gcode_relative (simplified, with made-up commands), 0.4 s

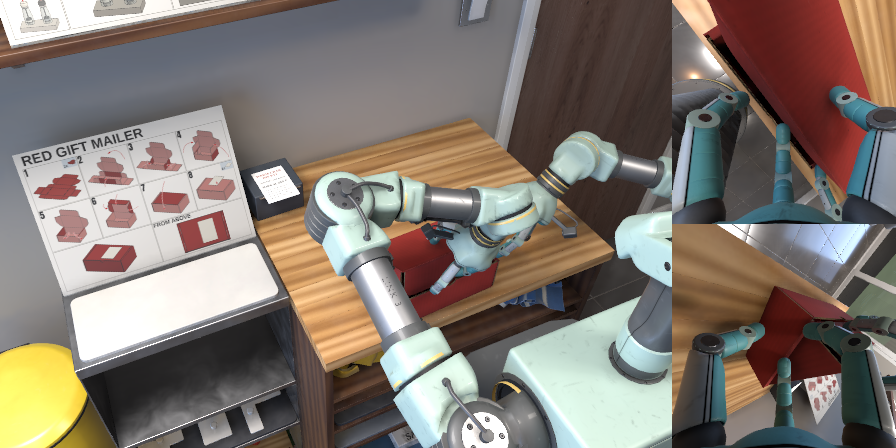R 452 -136 82, 0 66 -75, 1 75 66, 50, tips 0 -34 147, 29 17 147, -28 17 147. L 414 1 107, 37 11 -92, 93 1 38, 71, tips 0 63 146, 44 -28 150, -13 -9 147. Base. Camera -223 509 981, 66 -28 -69, -40 -92 -1

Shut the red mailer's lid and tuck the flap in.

T1 G91 G1 X0.0 Y0.0 Z0.0 A0.0 B0.0 C0.0 S50.5
T2 G91 G1 X-8.2 Y-0.1 Z-2.5 A-2.8 B13.3 C-0.6 S66.9
T2 M100 (index) -2.7 0.8 0.0
T2 M100 (middle) -2.8 1.2 -0.2
